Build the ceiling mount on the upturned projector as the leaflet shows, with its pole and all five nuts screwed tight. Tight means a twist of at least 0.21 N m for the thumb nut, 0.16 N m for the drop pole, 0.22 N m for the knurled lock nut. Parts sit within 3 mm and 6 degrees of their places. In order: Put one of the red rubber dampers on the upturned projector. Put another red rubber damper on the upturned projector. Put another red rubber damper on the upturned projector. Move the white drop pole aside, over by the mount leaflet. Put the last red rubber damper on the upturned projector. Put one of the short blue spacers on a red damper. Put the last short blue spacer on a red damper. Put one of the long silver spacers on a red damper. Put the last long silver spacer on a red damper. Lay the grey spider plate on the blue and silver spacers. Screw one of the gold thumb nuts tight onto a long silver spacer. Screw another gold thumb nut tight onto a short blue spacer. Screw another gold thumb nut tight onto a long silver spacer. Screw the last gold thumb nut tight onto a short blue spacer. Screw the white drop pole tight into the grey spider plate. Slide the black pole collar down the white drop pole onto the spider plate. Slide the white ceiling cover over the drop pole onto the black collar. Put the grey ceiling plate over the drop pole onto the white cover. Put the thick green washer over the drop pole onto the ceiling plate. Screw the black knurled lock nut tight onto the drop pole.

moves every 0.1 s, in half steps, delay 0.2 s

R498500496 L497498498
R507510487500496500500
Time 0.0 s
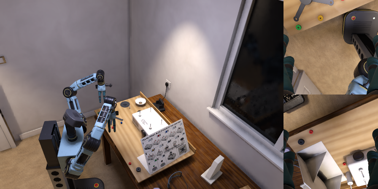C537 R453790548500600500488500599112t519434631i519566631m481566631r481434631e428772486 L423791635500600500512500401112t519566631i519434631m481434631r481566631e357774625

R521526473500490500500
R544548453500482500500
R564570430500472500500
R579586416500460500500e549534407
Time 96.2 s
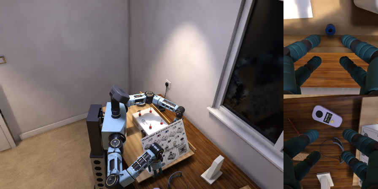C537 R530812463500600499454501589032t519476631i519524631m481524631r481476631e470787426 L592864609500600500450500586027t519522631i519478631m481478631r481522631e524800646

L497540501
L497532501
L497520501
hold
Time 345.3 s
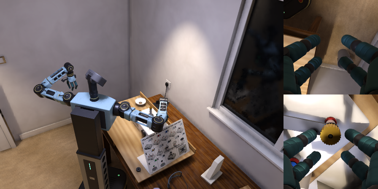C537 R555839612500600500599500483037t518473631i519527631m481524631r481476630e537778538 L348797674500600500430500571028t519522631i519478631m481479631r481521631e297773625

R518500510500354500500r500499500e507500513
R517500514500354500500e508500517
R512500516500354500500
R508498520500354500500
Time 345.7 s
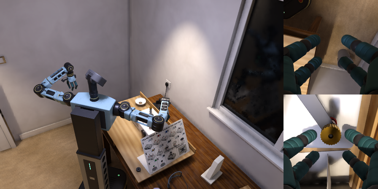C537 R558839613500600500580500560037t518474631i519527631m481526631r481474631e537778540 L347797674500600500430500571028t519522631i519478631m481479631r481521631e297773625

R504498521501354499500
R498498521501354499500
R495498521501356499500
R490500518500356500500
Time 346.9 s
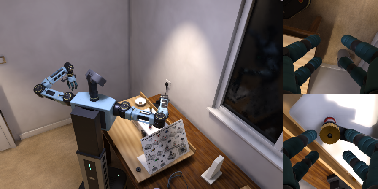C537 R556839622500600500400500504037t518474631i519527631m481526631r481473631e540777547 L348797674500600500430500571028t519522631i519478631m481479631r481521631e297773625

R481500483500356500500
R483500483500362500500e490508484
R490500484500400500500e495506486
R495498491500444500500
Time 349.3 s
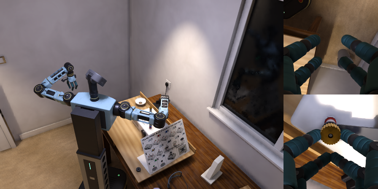C537 R558839621500600500411500545021t519482630i519519631m481505627r481494627e540777547 L348797674500600500430500571028t519522631i519478631m481479631r481521631e297773625

R508498476500644500500
R503498475500644500500e490508484
R498498474500644500500
R493498476500644500500
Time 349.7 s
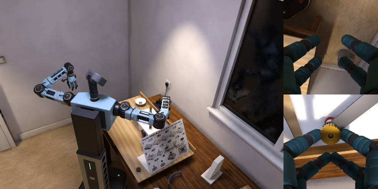C537 R560839618500600500471500596021t519482630i519519631m481505627r481494627e540777545 L348797674500600500430500571028t519522631i519478631m481479631r481521631e297773625

R489498477500644500500i501472486m500487493r500513493
R485500478501644501500
R482500481501646501500e489508480
R478498485501646501500
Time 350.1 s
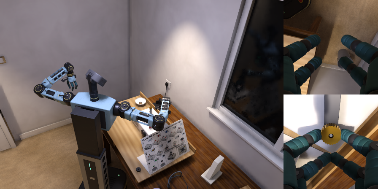C537 R560839614500600500550500587021t519482630i519519631m481505627r481494627e538778541 L348797674500600500430500571028t519522631i519478631m481479631r481521631e297773625

R476498490499644501500
R476498492499636501500
R483498497500600500500
hold
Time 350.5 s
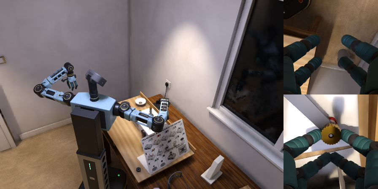C537 R557839612500600500597500524021t519482630i519519631m481505627r481494627e537778539 L348797674500600500430500571028t519522631i519478631m481479631r481521631e297772625

hold
hold
R499498499
Rt499517493i501472486
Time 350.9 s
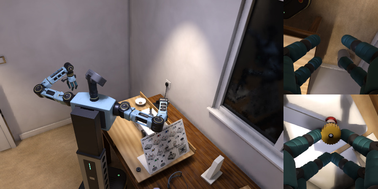C537 R555839612500600500600500490021t519482630i519519631m481505627r481494627e536778538 L347797674500600500430500571028t519522631i519478631m481479631r481521631e297772625

Rt500509497i501485495m500493497r500507497
R499498499500498500500t501500500i500500501m500501500r500501500
R501498499500474500500t501498500i500502500m500502500r500498500
R510500499500432500500t500496500i500504500m500504500r500496500e501504504
R516500502500394500500t499492500i500507499m500512502r500487502e503506506
R520500506500370500500i500507499m500515503r500485503
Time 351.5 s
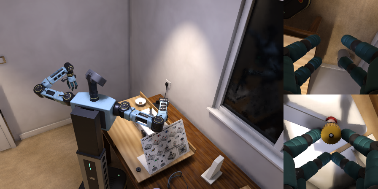C537 R555839612500600500600500497026t519480631i519522632m481508627r481493627e536778538 L347797674500600500430500571028t519522631i519478631m481479631r481521631e297772625

R520498509500360500500t500497500i500503499m500514503r500486503
R517498512500358500500m500509502r500491502
R514498514500356500500i500499500m500506501r500494501
R510498519500356500500
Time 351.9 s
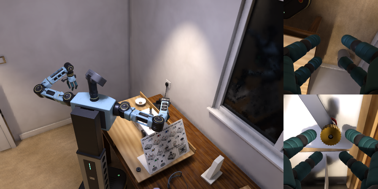C537 R558839613500600500578500563038t519473631i519527631m481522630r481478630e537778540 L348797674500600500430500571028t519522631i519478631m481479631r481521631e297773625

R505498520500356500500
R501500521501356499500e507502521
R495498521501356499500e507504519
R491498520501356499500
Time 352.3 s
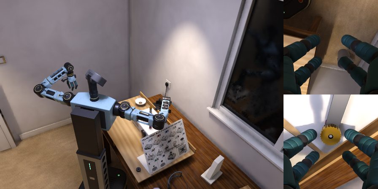C537 R560839617499600500509500600037t519474631i519527631m481526631r481474631e539777543 L348797674500600500430500571028t519522631i519478631m481479631r481521631e297773625

R487498518501356499500
R484500515499356499500
R481498512499356499500
R479498509500356500500
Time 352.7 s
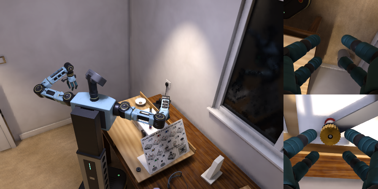C537 R559839620500600501434499575037t519474631i519527631m481526631r481474631e540777546 L348797674500600500430500571028t519522631i519478631m481479631r481521631e297772625

R476498504500356500500
R476498498500356500500e496504496
R476498492501356499500e496506490
R478498488500356500500e496504487
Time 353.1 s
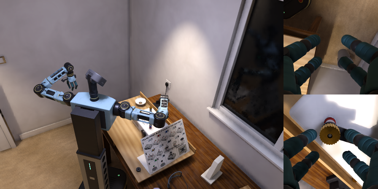C537 R556839622500600500400500504037t519474631i519527631m481526631r481474631e540776547 L348797674500600500430500571028t519522631i519478631m481479631r481521631e297772625

R479500487500356500500e493504484
R482498484500356500500
R488500484500380500500
R492498489500424500500
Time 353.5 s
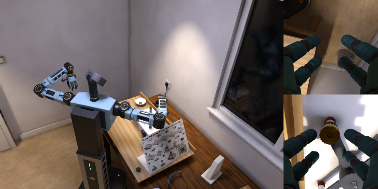C537 R552839620500600500428500430037t519474631i519527631m481526631r481474631e540777545 L347797674500600500430500571028t519522631i519478631m481479631r481521631e297773625

R496498493500464500500
hold
hold
hold
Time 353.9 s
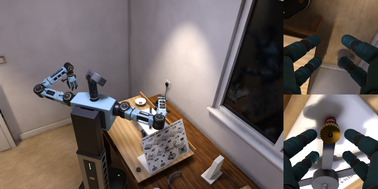C537 R551839619500600500464500407037t519474631i519527631m481526631r481474631e539777543 L347797674500600500430500571028t519522631i519478631m481479631r481521631e297773625

Rt500505500i500494500m500495500r500505500
R500500497500502500500t500511500i500488500m500489500r500511500
R501500499500504500500t500511500i500488500m500489500r500511500
R500500500500510500500t500501500i500498500m500498500r500502500
R503500506500546500500t500508496i500486494m500489495r500511495
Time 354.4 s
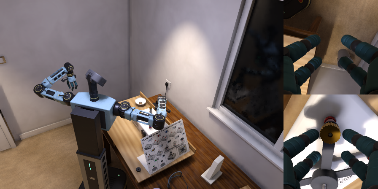C537 R551839619500600500464500407027t519478631i519522631m481522631r481478631e539777543 L347797674500600500430500571028t519522631i519478631m481479631r481521631e297773625

R507500510500586500500t500517492i500472486m500477488r500523488
R512500513500618500500t500522489i500467481m500472483r500528483
R515498513500634500500t500521490i500468482m500481488r500519488
R520498509500642500500t500524490i500465481m500481490r500519490
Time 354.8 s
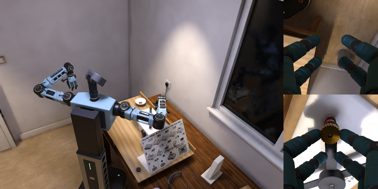C537 R551839619500600500446500416021t519481630i519518631m481508627r481492627e539777544 L347797674500600500430500571028t519522631i519478631m481479631r481521631e297773625

R521498505500644500500e503502511
R523498500501644499500t500523490m500481489e501504507
R521498496501644499500e500506503
R521498491500644500500e499504499
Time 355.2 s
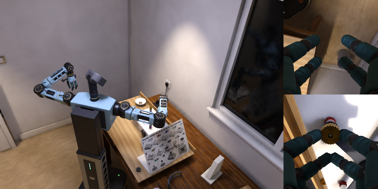C537 R554839622499600500403499477020t519482630i519518631m481505626r481495626e540776547 L348797674500600500430500571028t519522631i519478631m481479631r481521631e297773625

R519498488500644500500
R516500482500644500500
R513498479499644499500
R509498478500644500500
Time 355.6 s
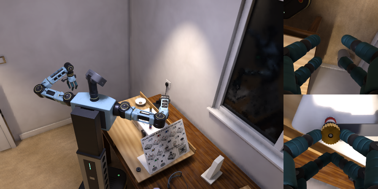C537 R558839621500600500416499554020t519482630i519518631m481505626r481495626e540777547 L348797674500600500430500571028t519522631i519478631m481479631r481521631e297773625

R505498476500644500500e492506486
R501498475500644500500
R495500474500644500500
R491500476500644500500
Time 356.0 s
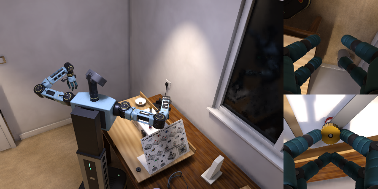C537 R560839618500600500481500598020t519482630i519518631m481505626r481495626e539777544 L348797674500600500430500571028t519522631i519478631m481479631r481521631e297773625

R485500478500644500500
R482498481500644500500e490504481
R479498484500644500500e492510486
R478500488500646500500
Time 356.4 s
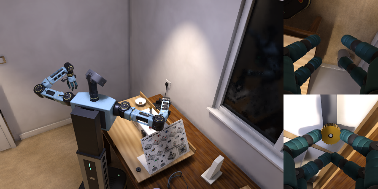C537 R559839614500600500558500581020t519482630i519518631m481505626r481495626e538777541 L348797674500600500430500571028t519522631i519478631m481479631r481521631e297773625

R476500492500638500500
R483500497501600501500
R490500498501556501500
Ri500464480r500519488
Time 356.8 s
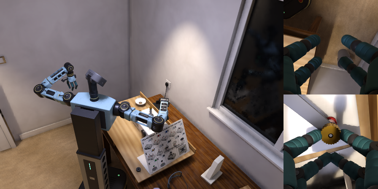C537 R556839612501600500599499514020t519482630i519518631m481505626r481495626e537778538 L348797674500600500430500571028t519522631i519478631m481479631r481521631e297773625

hold
hold
R499498499
R497498500500510500500
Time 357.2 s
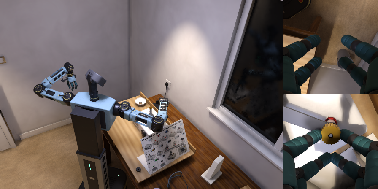C537 R555839612500600500600500490020t519482630i519518631m481505626r481495626e536778538 L347797674500600500430500571028t519522631i519478631m481479631r481521631e297773625

R494498500500530500500
R492498500500548500500
R490498501500560500500
R489500503500564500500
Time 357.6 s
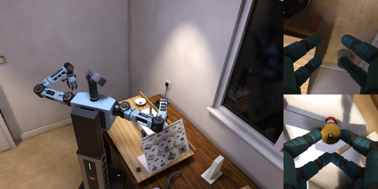C537 R555839612500600500598500482020t519482630i519518631m481505626r481495626e536778538 L348797674500600500430500571028t519522631i519478631m481479631r481521631e297773625

R489500503500566500500e501504504
R490498504500566500500e501508504
R490498504500566500500
R491500505500566500500
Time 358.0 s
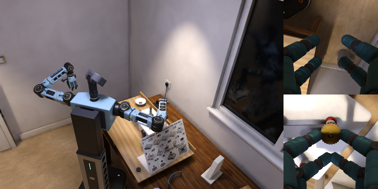C537 R553839613500600500586500449020t518482630i519518631m481505626r481495626e537778538 L347797674500600500430500571028t519522631i519478631m481479631r481521631e297773625

R491498505501566501500
R493498504501554501500
R494498503501536501500
hold
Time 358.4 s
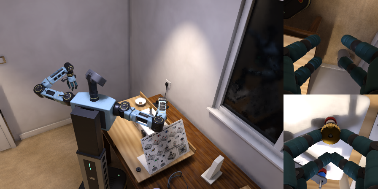C537 R552839614500600500562500421020t518482630i519518631m481505626r481495626e537779539 L347797674500600500430500571028t519522631i519478631m481479631r481521631e297772625

hold
R499498499500502500500t501522491i499464479
hold
R499498499500504500500
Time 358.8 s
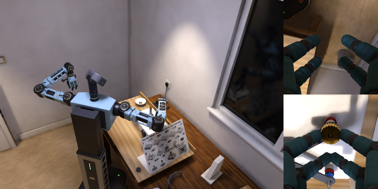C537 R552839614500600500553500415020t518482630i519518631m481505626r481495626e537778539 L348797674500600500430500571028t519522631i519478631m481479631r481521631e297772625

R496500501500522500500
R496500504500538500500
R496498504500538500500
Ri499464479
Ri499464479
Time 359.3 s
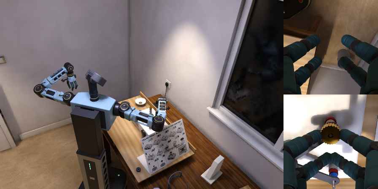C537 R551839615500600500543500410020t518482630i519518631m481505626r481495626e537778540 L348797674500600500430500571028t519522631i519478631m481479631r481521631e297772625

Ri499464479
Ri498464479
Ri498464479
Rt500512496i499480492m500490495r500510495
R499496499500500500500t500499500i500499500m500499500r500499500
Rt500498500i500502500m500502500r500498500
Rt500496500i500504500m500504500r500496500
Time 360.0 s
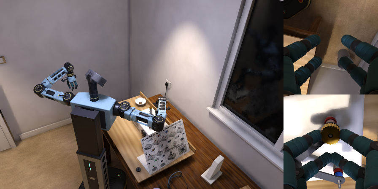C537 R551839615500600500537500407021t518481630i519519631m481506626r481495627e538778540 L348797674500600500430500571028t519522631i519478631m481479631r481521631e297772625

R497484497501498499500t500492500i500508500m500513502r500487502
R496460498501494499500t501492500i500508499m500516503r500484503
R482428504500474500500t501496500i500504499m500515503r500485503
R460398513500444500500i500501500m500510503
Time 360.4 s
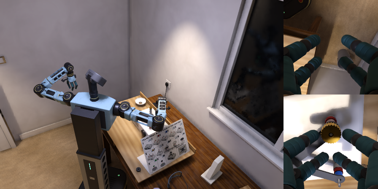C537 R551838615500600500538500407034t518475630i519525631m481513628r481486628e538778540 L348797674500600500430500571028t519522631i519478631m481479631r481521631e297772625

R437378521500412500500t500501501m500506502r500494502
R420372529499390499500e518492541
R412372529499382499500m500502500e524486557
R407374531497382500500r500499500e525480570
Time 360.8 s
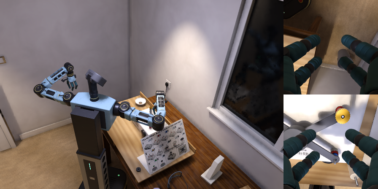C537 R545822618500600501565500424039t519473631i519528631m481526631r481474631e538777541 L348797674500600500430500571028t519522631i519478631m481479631r481521631e297772625

R416386528499396501500
R430404523499420501500
R450432515499448501500
R470462506499472501500
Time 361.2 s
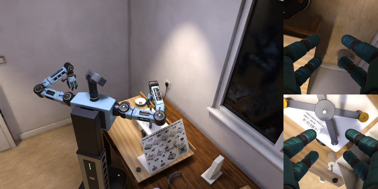C537 R531802623501600501597499476038t519473631i519528631m481527631r481473631e542775551 L347797674500600500430500571028t519522631i519478631m481479631r481521631e297773625

hold
hold
hold
hold
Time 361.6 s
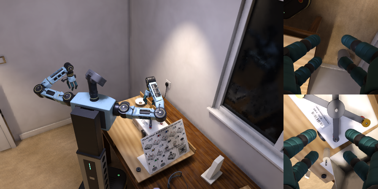C537 R526796625501600500600499493038t519473631i519528631m481527631r481473631e543772557 L347797674500600500430500571028t519522631i519478631m481479631r481521631e297773625

B500500498
B501499491
B503497482
B504495472
B505493463
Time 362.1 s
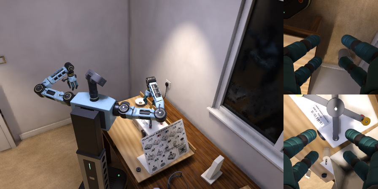C537 R527796623501600500600499491038t519473631i519528631m481527631r481473631e543772556 L349797675500600500431500573028t519522631i519478631m481479631r481521631e298773626

R504500498 B506492454
B507491446
B508490438
B509488432
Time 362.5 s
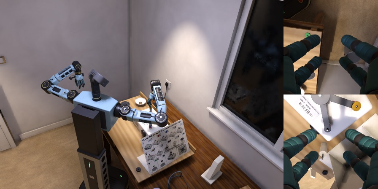C537 R536796611500600500598500480038t519473631i519528631m481527631r481473631e544772544 L366797684500600500440500580028t519522631i519478631m481479631r481521631e308773639

B509487427
B509487423
R500500496 B510486419
B511486417
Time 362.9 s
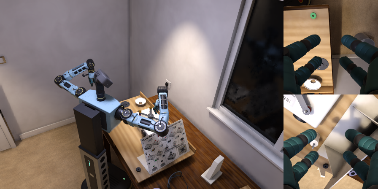C537 R548796587500600500592500460038t519473631i519528631m481527631r481473631e542772521 L396797693500600500458500591028t519522631i519478631m481479631r481521631e329773661

B511486417
B510486417
B510485419
B510486422
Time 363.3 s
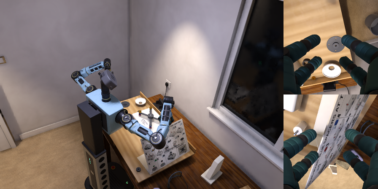C537 R555796556500600500579500439038t519473631i519528631m481527631r481473631e534772494 L434797696500600500481500598028t519522631i519478631m481479631r481521631e361773681

B509487426
B508488430
B508489436
B508491444
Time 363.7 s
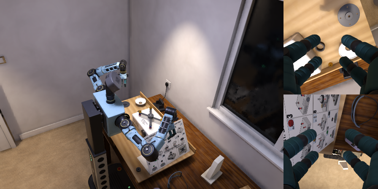C537 R556796526500600500564500423038t519473631i519528631m481527631r481473631e520772470 L469797690500600500504500600028t519522631i519478631m481479631r481521631e394773692

B507492452
B505493460
B504495469
B503497479
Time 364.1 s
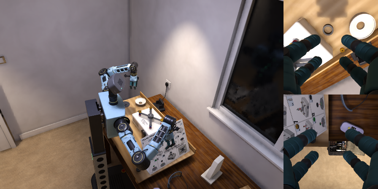C537 R552796506500600500550500414038t519473631i519528631m481527631r481473631e507772455 L492797682500600500520500598028t519522631i519478631m481479631r481521631e421773695

B501498489
hold
hold
hold
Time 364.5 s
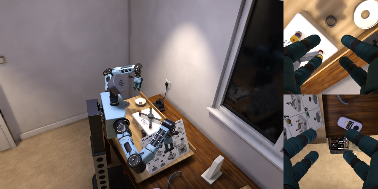C537 R549796499500600500546500411038t519473631i519528631m481527631r481473631e500772450 L499797678500600500525500597028t519522631i519478631m481479631r481521631e431773695

hold
hold
hold
hold
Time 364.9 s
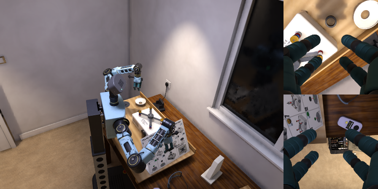C537 R549796500500600500546500411038t519473631i519528631m481527631r481473631e500772450 L499797678500600500525500597028t519522631i519478631m481479631r481521631e431773695

E502500
E518500
E546500
E581500
E609500
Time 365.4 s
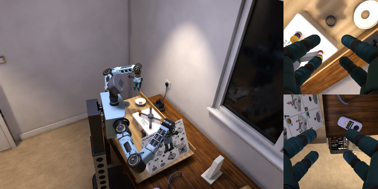C537 R549796500500600500546500411038t519473631i519528631m481527631r481473631e500772450 L499797678500600500525500597028t519522631i519478631m481479631r481521631e431773695

E625500
E624500
E606500
E573500
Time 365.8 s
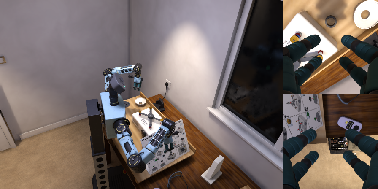C537 R549796500500600500546500411038t519473631i519528631m481527631r481473631e500772450 L499797678500600500525500597028t519522631i519478631m481479631r481521631e431773695

hold
hold
hold
hold
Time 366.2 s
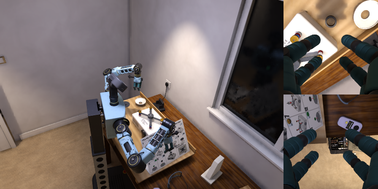C537 R549796500500600500546500411038t519473631i519528631m481527631r481473631e500772450 L499797678500600500525500597028t519522631i519478631m481479631r481521631e431773695

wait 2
L500502500t500502500i500498500m500497500r500502500
L514520504500494500500t500506500i500494500m500494500r500506500
L531542511500488500500t500505500
L556572520500476500500
